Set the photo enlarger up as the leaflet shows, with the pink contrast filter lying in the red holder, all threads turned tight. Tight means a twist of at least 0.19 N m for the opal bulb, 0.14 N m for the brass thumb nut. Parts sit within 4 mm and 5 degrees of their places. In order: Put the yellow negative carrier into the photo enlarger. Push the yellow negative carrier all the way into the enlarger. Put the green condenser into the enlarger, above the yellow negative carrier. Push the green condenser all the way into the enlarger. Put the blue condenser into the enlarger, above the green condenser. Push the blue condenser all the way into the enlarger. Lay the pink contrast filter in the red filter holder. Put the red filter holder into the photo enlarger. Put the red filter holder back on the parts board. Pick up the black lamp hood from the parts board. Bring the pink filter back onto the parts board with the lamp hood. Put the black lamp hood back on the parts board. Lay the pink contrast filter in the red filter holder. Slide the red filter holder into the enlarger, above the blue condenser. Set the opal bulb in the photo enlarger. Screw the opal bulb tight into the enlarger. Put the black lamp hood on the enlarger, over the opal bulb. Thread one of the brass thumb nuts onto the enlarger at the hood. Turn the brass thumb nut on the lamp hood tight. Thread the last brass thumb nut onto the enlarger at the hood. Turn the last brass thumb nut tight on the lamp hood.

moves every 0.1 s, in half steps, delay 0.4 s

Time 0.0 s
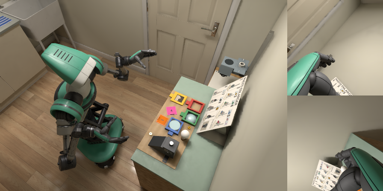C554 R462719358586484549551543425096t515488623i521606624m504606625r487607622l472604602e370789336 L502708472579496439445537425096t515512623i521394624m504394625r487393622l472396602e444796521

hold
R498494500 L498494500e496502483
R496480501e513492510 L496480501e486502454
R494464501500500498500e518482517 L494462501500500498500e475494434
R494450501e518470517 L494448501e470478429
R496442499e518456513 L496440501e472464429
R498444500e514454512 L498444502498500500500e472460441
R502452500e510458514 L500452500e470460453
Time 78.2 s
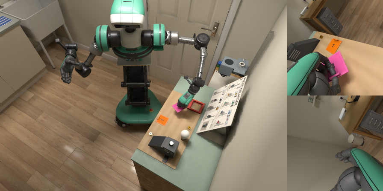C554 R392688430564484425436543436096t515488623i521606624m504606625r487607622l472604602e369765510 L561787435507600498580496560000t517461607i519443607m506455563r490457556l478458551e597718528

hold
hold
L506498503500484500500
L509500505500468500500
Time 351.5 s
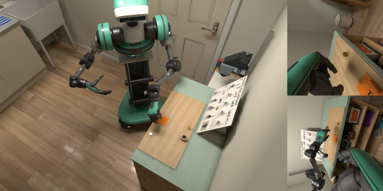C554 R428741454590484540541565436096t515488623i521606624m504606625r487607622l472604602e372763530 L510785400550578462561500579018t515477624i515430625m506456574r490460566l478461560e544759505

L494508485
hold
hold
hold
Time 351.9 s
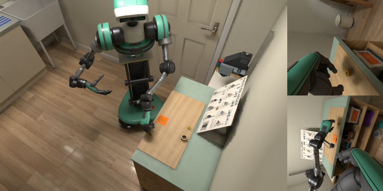C554 R428741454590484540541565436096t515488623i521606624m504606625r487607622l472604602e372763530 L501789388551577462561499580018t515477624i515430625m506456574r490460566l478461560e534754498

hold
hold
L502502500
L502502498
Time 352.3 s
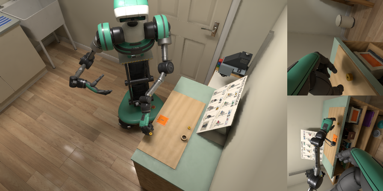C554 R428741454590484540541565436096t515488623i521606624m504606625r487607622l472604602e372763530 L500790386551577461561500580018t515477624i515430625m506456574r490460566l478461560e532753497

hold
hold
hold
L499504504
L499510506
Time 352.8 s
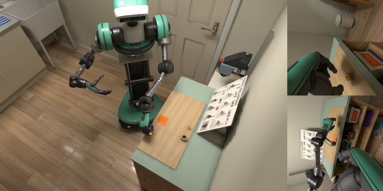C554 R428741454590484540541565436096t515488623i521606624m504606625r487607622l472604602e372763530 L500791385551577461561500580018t515477624i515430625m506456574r490460566l478461560e532753496

L501518506
L501524506500502500500
L503528507
L501526506
L501520504
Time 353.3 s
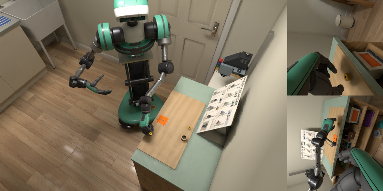C554 R428741454590484540541565436096t515488623i521606624m504606625r487607622l472604602e372763530 L500793386551577461561500580018t515477624i515430625m506456574r490460566l478461560e532754497

L500512502
hold
hold
hold
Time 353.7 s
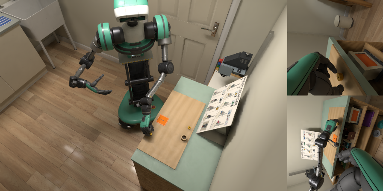C554 R428741454590484540541565436096t515488623i521606624m504606625r487607622l472604602e372763530 L500798387551577461561500579018t515477624i515430625m506456574r490460566l478461560e532755499

hold
hold
L500498500
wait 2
Lt500495500i500504500
hold
Li500504500
Lt500496500i500505500
Lt500496500
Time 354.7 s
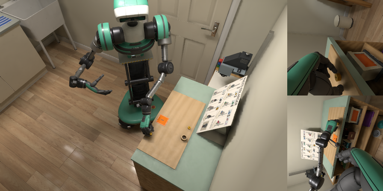C554 R428741454590484540541565436096t515488623i521606624m504606625r487607622l472604602e372763530 L500798387551577461561500579018t515477624i515430625m506456574r490460566l478461560e532755499

Li500505500
Lt500496500i501505500
Lt500499500i501503500
Lt500497499i500504499m500500499r500500499l501500499
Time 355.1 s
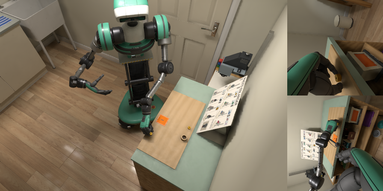C554 R428741454590484540541565436096t515488623i521606624m504606625r487607622l472604602e372763530 L500798387551577461561500579010t515471624i515435625m506456574r490460566l478461560e532755499

Lt501493498i501507498m500500497r500500497l501500497
L500496500
L500488500t500491498i501508498m500500497r500500497
L500474500m500500497r500500497l501500497
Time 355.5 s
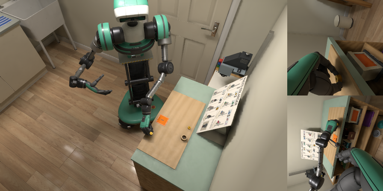C554 R428741454590484540541565436096t515488623i521606624m504606625r487607622l472604602e372763530 L500798387551577461561500579007t515469625i516438626m506456574r490460566l479461560e532755499

L500456500m500500497
L500450500t501491498m500500497r500500497
L500454500m500500497r500500497l500500498
L500470500i501508497m500500497l500500498
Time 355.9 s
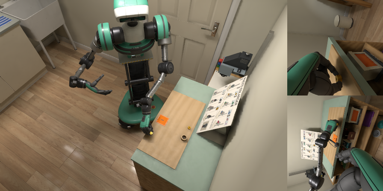C554 R428741454590484540541565436096t515488623i521606624m504606625r487607622l472604602e372763530 L500796387551577461561500579006t515468624i515439626m506456570r490460563l479461557e532755498

Lm500500497r500499497l500500498
hold
Lm500500497l500499499
hold
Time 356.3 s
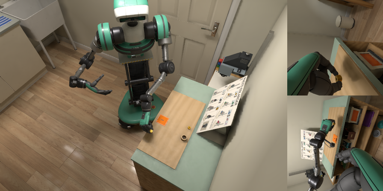C554 R428741454590484540541565436096t515488623i521606624m504606625r487607622l472604602e372763530 L500787387551577461561500579005t515468624i515439626m507456567r491460559l479461554e534754497

L503498507500498498500t501496499i501504499m500499500r499498500
L509496520500496498500m500500502r499499501l500499501
L523496540500492500500m500500503r499500502l500500502
L538496562500486500500m500500503
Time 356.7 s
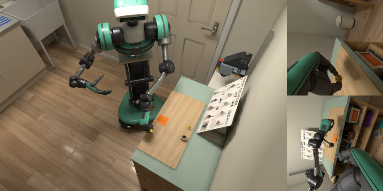C554 R428741454590484540541565436096t515488623i521606624m504606625r487607622l472604602e372763530 L500787387551577461561500579005t515468624i515439625m507456563r491459557l479460552e534754497

L549494580500482500500
L556494589500480500500t500495499i500505499r500500501e563532553
L562494592500478500500t500494498i500506498e567524554
L564494592502478500500t501493498i501507498m500500499r500499499l501499499
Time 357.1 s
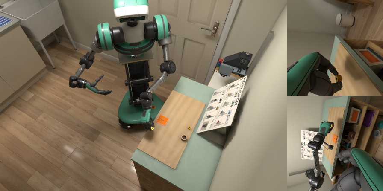C554 R428741454590484540541565436096t515488623i521606624m504606625r487607622l472604602e372763530 L505786395553576464557500582006t516468625i516438625m507456566r490459559l478460554e538758502

L564492590502476500500t501492498i501508498m500500498
L566492588502476498500t501491498i501508498r500499498l500499498
L568492587502476498500m500500497r500499498
L573492583502476498500r500499498l500499498
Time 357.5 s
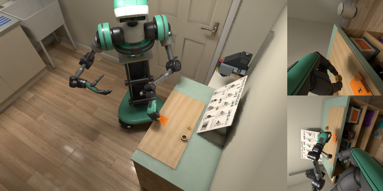C554 R428741454590484540541565436096t515488623i521606624m504606625r487607622l472604602e372763530 L517785413557577471545501589006t515468624i515438625m507456567r490458560l478460554e551764514

L575492581502476500500m500499498
L575492580502476500500
L577492580502476498500
L580492578502476498500
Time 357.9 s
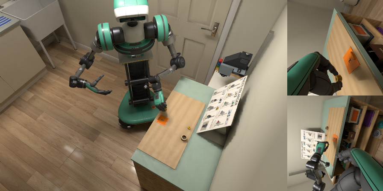C554 R428741454590484540541565436096t515488623i521606624m504606625r487607622l472604602e372763530 L529784429561577479532500595005t516468624i515438625m507456564r490457557l478459552e558767523

L582492574500476500500
L585492573500476500500e549470566
L587492571502476498500e549464566
L587492567502476498500e545458565
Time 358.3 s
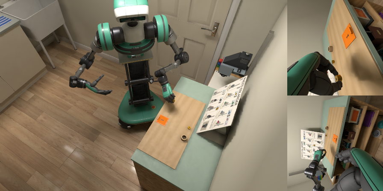C554 R428741454590484540541565436096t515488623i521606624m504606625r487607622l472604602e372763530 L545782445563577490516500599006t516467624i515438625m507455563r490457557l478458551e567767537

L586492563502476500500
L583492558500478500500
L570494548500480500500
L552496534502486498500t501493498i501507498r500500499
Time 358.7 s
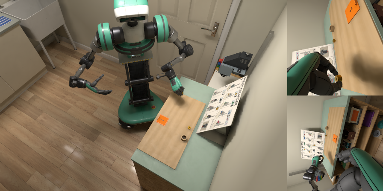C554 R428741454590484540541565436096t515488623i521606624m504606625r487607622l472604602e372763530 L564780462564577502498500600006t516467624i515438625m507455563r490457557l478458551e580759554

L530496518502492498500t501494498i501506498m500501501r500501500l500501501
L513498508t500496499i500504499m500501502r500501501
L502498502500498500500m500501503r500501503l501501502
L500500500m500501503l501501502
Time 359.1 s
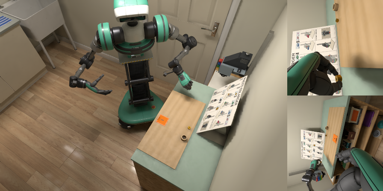C554 R428741454590484540541565436096t515488623i521606624m504606625r487607622l472604602e372763530 L578779473563577510485500599006t516468624i515438625m507455563r490457556l478458551e586751565

Lm499500503r500501502l501501502
hold
hold
hold
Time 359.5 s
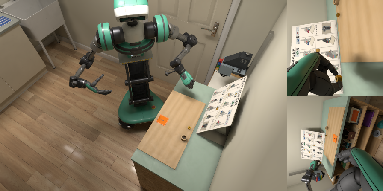C554 R428741454590484540541565436096t515488623i521606624m504606625r487607622l472604602e372763530 L580779474563577511483499599006t515468625i515438626m507456565r490458559l479459553e586750566

hold
L511500508500498500500
L528498516500494500500
L554496530500488500500
L575492541500482500500
L588492547500478500500
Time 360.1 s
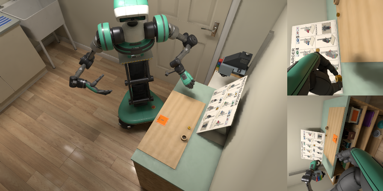C554 R428741454590484540541565436096t515488623i521606624m504606625r487607622l472604602e372763530 L580779474563577511483499599006t515468625i515438626m506456567r490459560l479460554e586750566

L594492548500478500500i501505499r500500501l500500501
L600490547500476498500t501494498i501506498
L603490543500476498500t501493498i501507498m500500499r500499500l500499500
L604490539500476498500t501492498i501508498r500499498l500499498
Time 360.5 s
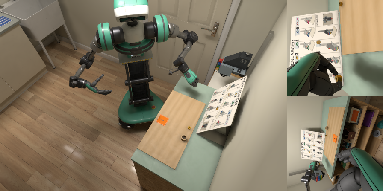C554 R428741454590484540541565436096t515488623i521606624m504606625r487607622l472604602e372763530 L592778480561577517473499596006t515468625i515438626m506456567r490459560l479460554e587744576

L604492539500478500500m500500498e492500515
L606490537500478500500t500491498i501508498m500499497r500499497l500499498e499496508
L606490533500478498500l500499498e504496499
L607490529500478498500r500499498e510496489
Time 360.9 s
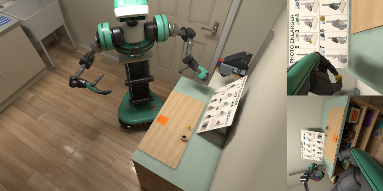C554 R428741454590484540541565436096t515488623i521606624m504606625r487607622l472604602e372763530 L613776490558577527458499591006t516468624i516438625m506456567r490458560l478460554e583745584

L607492529500478498500e514492484
L607492527500478498500e519488479
L610490524500478498500e524482471
L610490522500478500500e527478466
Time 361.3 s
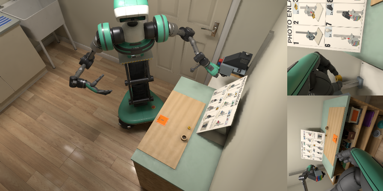C554 R428741454590484540541565436096t515488623i521606624m504606625r487607622l472604602e372763530 L634775498552577536444499583005t515467624i516438626m506455564r490457557l478458552e584744584

L611490518500480500500e530472460
L605492515500480498500e530466458
L597492514500482498500e530462458
L573492510498486498500
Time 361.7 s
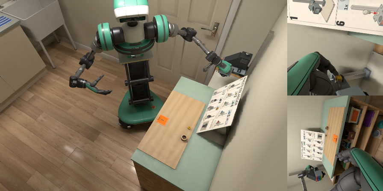C554 R428741454590484540541565436096t515488623i521606624m504606625r487607622l472604602e372763530 L656773504546577544432499573005t515467624i516438626m506455564r490457556l478458551e588741578

L549494507498492498500
L524496501
Lt502493498i501507498m500500499
Lt501496499i500504499m500500501r500501501l501501501
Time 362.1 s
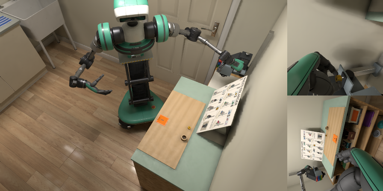C554 R428741454590484540540565436096t515488623i521606624m504606625r487607622l472604602e372763530 L677772508539577550422498563005t515467624i515438626m506455564r490457556l478458551e594734570

Lm500501502r500501502l501501502
Lm500501503r500501503
L497502504500498498500m500501503l501501502
L497504510501496496500
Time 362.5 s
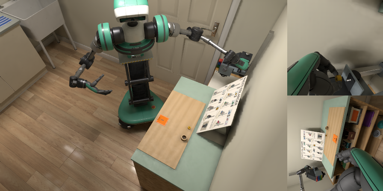C554 R428741454590484540541565436096t515488623i521606624m504606625r487607622l472604602e372763530 L681771508538577551421499561006t515467625i516438626m506455563r490457556l478458551e595732568

L494508511499496496500
L497510510
L497512506
L500510502
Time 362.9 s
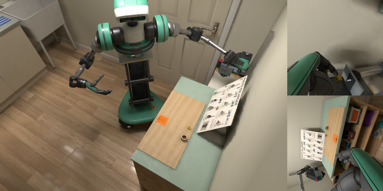C554 R428741454590484540541565436096t515488623i521606624m504606625r487607622l472604602e372763530 L681772508539577551420500560005t516468625i515438626m506456566r490458559l479460554e595733569

L500510500
L500510500
L500512500
L500512500
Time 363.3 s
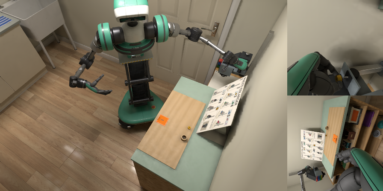C554 R428741454590484540541565436096t515488623i521606624m504606625r487607622l472604602e372763530 L680774510539577551420502559005t516468625i515438626m506456567r490458559l479460554e594735570

L500510500
L500508500
hold
L500502500
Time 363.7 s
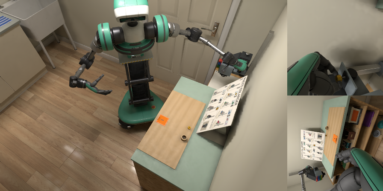C554 R428741454590484540541565436096t515488623i521606624m504606625r487607622l472604602e372763530 L680776510539577551419502559005t516468625i515438626m506456567r490458560l479460554e594735570

hold
hold
L500500500500504500500
L498500502500512500500
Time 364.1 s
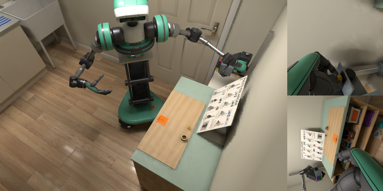C554 R428741454590484540541565436096t515488623i521606624m504606625r487607622l472604602e372763530 L680778510539577551420502559005t516468625i515438626m506456567r490458560l479460554e594736569

L496500501500520500500
L495500503500526500500
L495500503500530500500
L497500504500530500500
L497500504500524500500e490500527
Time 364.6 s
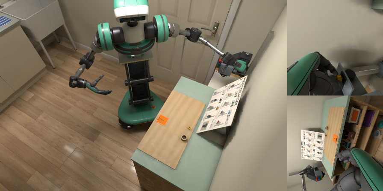C554 R428741454590484540541565436096t515488623i521606624m504606625r487607622l472604602e372763530 L680778510543577548424502565005t516467624i515438626m506456567r490458560l479460554e592737572

L498500502500516498500
L500500500500508500500
hold
L500500500
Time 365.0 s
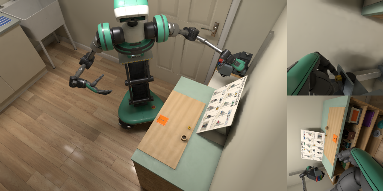C554 R428741454590484540541565436096t515488623i521606624m504606625r487607622l472604602e372763530 L680778510551577540437501578005t516467624i515438626m506456567r490458560l479460554e590738577

hold
Lt499497499
Lt500499500i500501500
Lt500501500i500499500
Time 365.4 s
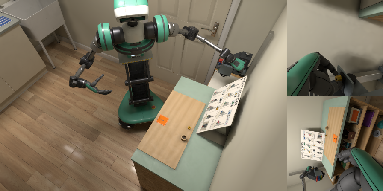C554 R428741454590484540541565436096t515488623i521606624m504606625r487607622l472604602e372764530 L680778510553576537441501581007t516468625i515437626m506456567r490458560l479460554e589738579

Lt500501500i500499500
Lt500502500i500498500
Lt500502500
hold
Lm500500502r500501502l500500501
L500498502r500502503l500501502
L496500516t500501500m500500502r500502503l500502503
L488502527m500500502r500501503
L479502519t499501500i500502499m500500502l500500502
L475502505500500500500m500500502r500500502
L482502487i501512498m500500502l500500501
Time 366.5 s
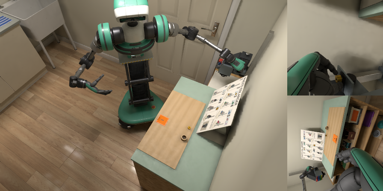C554 R428741454590484540541565436096t515488623i521606624m504606625r487607622l472604602e372764530 L680778511553576537441501581009t516470625i515435626m506456569r490460562l479461555e589738579

L493502477i501514497m500500502r500500502l500500501
L512500475i501511498m500500502
L525500477i500502500m500500502l500499501
L534498487i499497501
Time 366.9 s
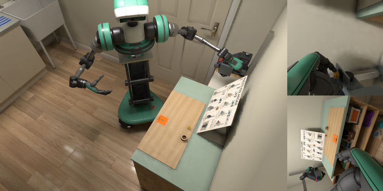C554 R428741453590484540540565436096t515488623i521606624m504606625r487607622l472604602e372764530 L676778512553577536442502581014t515471625i514428627m506456571r490460564l478461558e587740582

L535498495
L534498503t500499500
L535500511i500499500
L527504522t496490498
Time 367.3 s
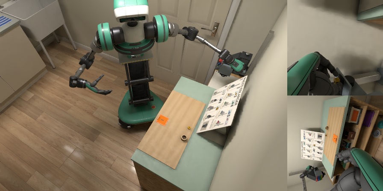C554 R428741454590484540541565436096t515488623i521606624m504606625r487607622l472604602e372764530 L679778508553576537441502581008t515471625i516439625m506457573r490460566l478461559e589739579

L510504528t496487498
L487500522t498489498
L469496516t500496499e484510526
L464496509t501501500
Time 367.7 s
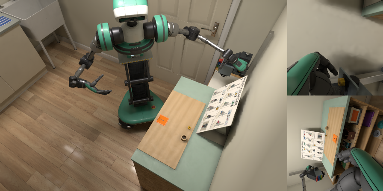C554 R427741454590483540541565436096t515488623i521606624m504606625r487607622l472604602e372764530 L684778509553577537441501581017t516479626i515436625m506456574r490460566l478461559e592736575

L467500507t501503501
L469502502t501503501
L467502491i501509498
L474500482i502514498
